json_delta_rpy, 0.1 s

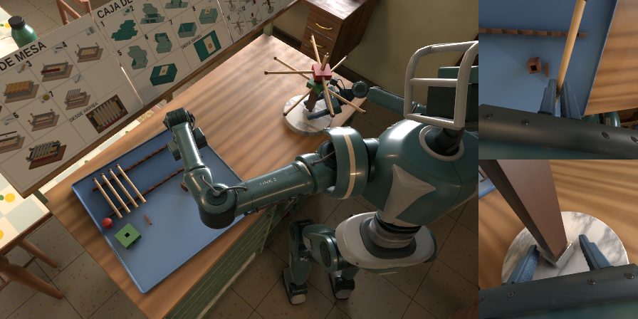R 497 119 860, 3 85 -52, 100 -4 0, 67. L 235 583 948, -3 -14 -99, 40 -91 12, 9. Base. Camera -382 544 1916, 53 -10 -84, -11 -99 4

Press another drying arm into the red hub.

{"left": {"position": {"x": 7.3, "y": -24.8, "z": 10.7}, "rotation": {"roll": -0.3, "pitch": 0.5, "yaw": -2.5}, "grip": 0.00}}
